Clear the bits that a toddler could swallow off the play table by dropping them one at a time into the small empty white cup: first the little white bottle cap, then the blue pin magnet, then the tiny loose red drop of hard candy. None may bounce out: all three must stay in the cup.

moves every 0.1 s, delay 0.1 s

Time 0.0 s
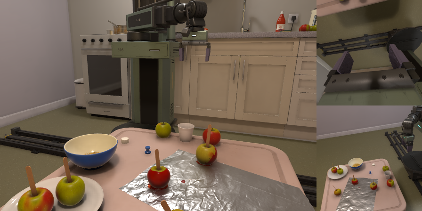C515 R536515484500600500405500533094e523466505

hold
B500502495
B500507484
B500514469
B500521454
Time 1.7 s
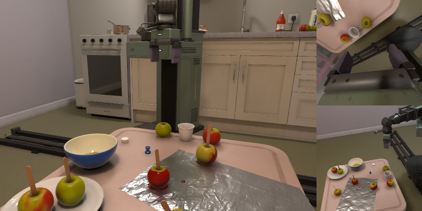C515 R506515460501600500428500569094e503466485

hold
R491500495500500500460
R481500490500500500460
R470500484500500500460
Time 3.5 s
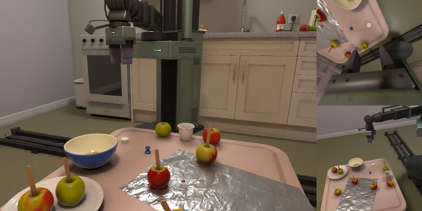C515 R469515440501600500428500569050e473466465

hold
R500501500
R500504500e501504500
R500509500e501509500
R500514500e501514500
R500518500e501518500
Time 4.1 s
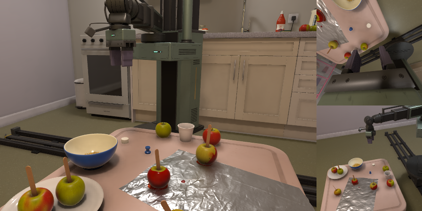C515 R469518440501600500428500569050e473468465

R500522500e500520500
R500526500e500522500
R500529500e500522500
R500529500e501521500
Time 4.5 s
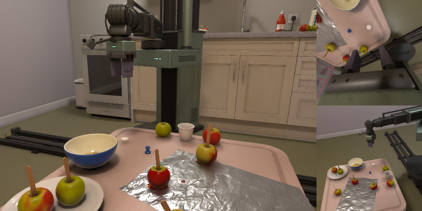C515 R469527440501600500428500569050e473477465

R500528500e501521500
R500529500e500521500
R500528500e500521500
R500528500e500521500
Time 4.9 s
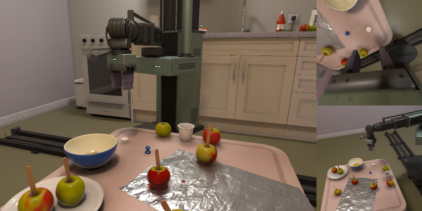C515 R469537440501600500428500569050e473487465

R500528500e500521500
R500528500e500521500
R500528500e500521500
R500528500e500521500
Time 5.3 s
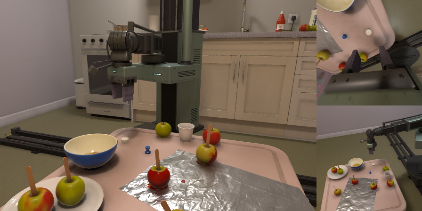C515 R469548440501600500428500569050e473499465

R500529500e500521500
R500528500e500521500
R500529500e500521500
R500527500e500521500
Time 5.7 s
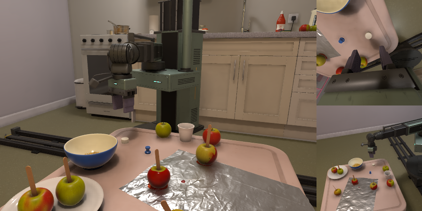C515 R469557440501600500428500569050e473507465

R500528500e500521500
R500529500e500521500
R500528500e500521500
R500528500e500521500
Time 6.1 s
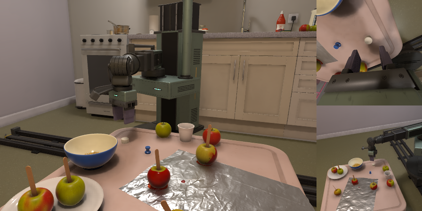C515 R469567440501600500428500569050e473517465

R500526500e500521500
R500522500e500521500
R500517500e500517500
R500509500e500509500
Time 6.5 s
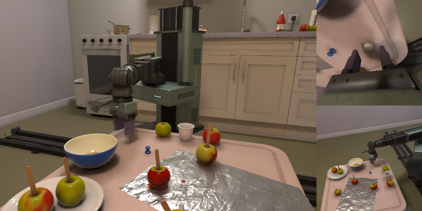C515 R469577440501600500428500569050e473527465

hold
R500500500
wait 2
R500501500
R500505500e500505500
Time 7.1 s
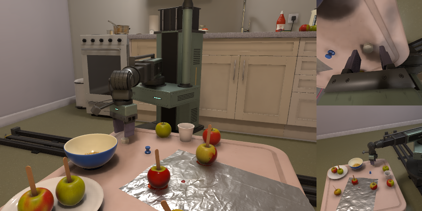C515 R469578440501600500428500569050e473529465

R500512500e500512500
R500517500e500517500
R500515500e500515500
R500507500e500507500
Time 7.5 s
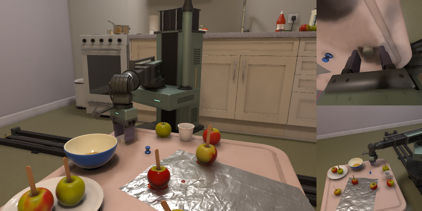C515 R469582440501600500428500569050e473534465

hold
hold
R500500500500500500474
hold
hold
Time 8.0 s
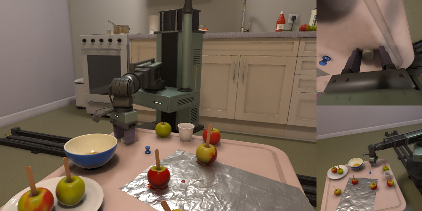C515 R469584440501600500428500569050e473535465

hold
hold
hold
hold
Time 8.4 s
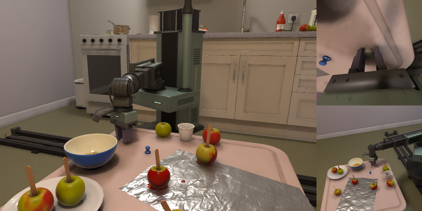C515 R469584440501600500428501569027e473535465

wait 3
R500499500
R500493500e500493500
R500484500e500485500
R500476500e500479500
R500473500e500478500
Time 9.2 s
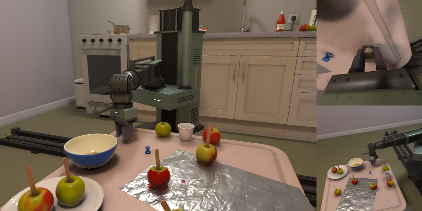C515 R469580440501600500428500569027e473532465

R500472500e500478500
R500474500e500478500
R500480500e500480500
R500489500e500489500
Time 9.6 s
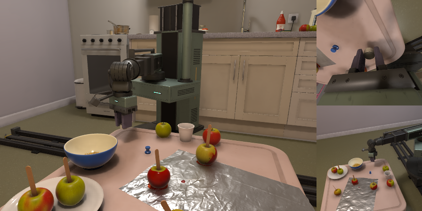C515 R469569440501600500428500569027e473522465

hold
hold
hold
hold
R508500497
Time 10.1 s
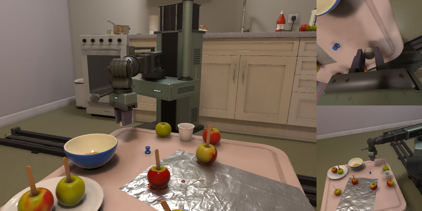C515 R469568440501600500428500569027e473519465

R519500493
R530500490
R538500490
R544500492
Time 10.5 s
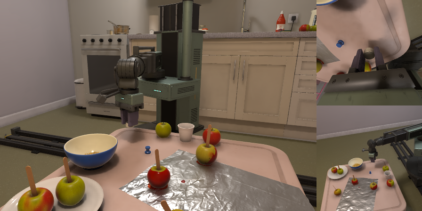C515 R477568438501600500428500569027e479519462

R546500494
R547500499
R547500504
R547500508
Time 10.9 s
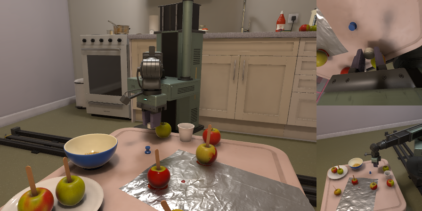C515 R497568435500600500428500569027e496519460

R545500512
R541500515
R535500515
R526500513
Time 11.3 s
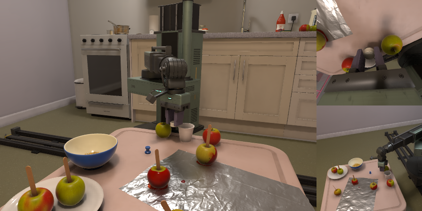C515 R517568440500600500428500569027e512519465

R518500510
R511500507
R505500504
hold
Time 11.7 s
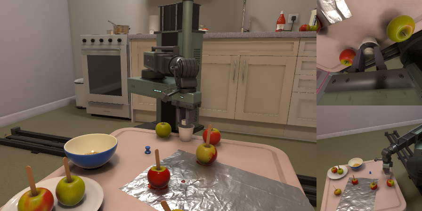C515 R525568445501600500428500569027e519519469

hold
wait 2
R500500500500500500511
hold
hold
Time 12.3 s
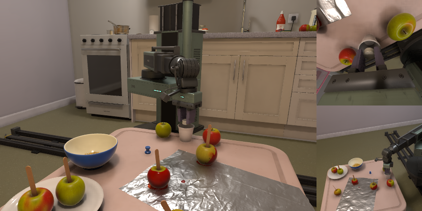C515 R526568445501600500428500569027e520519470

hold
hold
hold
hold
R492500493
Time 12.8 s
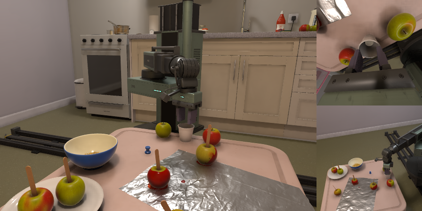C515 R526568445501600500428500569038e520519470

R482500486
R472501479
R465500473
R460500469
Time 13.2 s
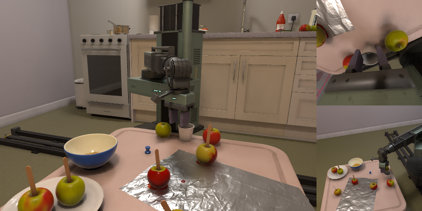C515 R516568438501600501428500569038e514519464

R458500468
R460500470
R465500474
R473500480
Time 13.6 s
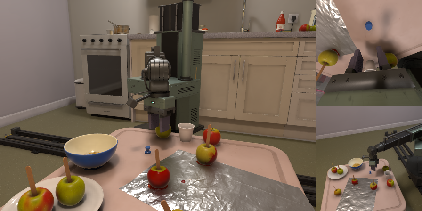C515 R499568425501600501428500569038e499519451

R481501486
R489500492
R495500496
R498500498
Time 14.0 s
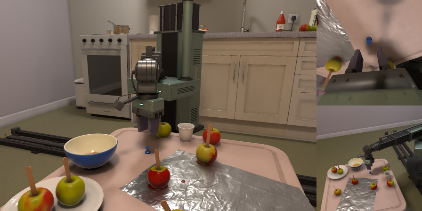C515 R492568419501600500428500569038e492519444

hold
hold
hold
R500502500
R500509500e501509500
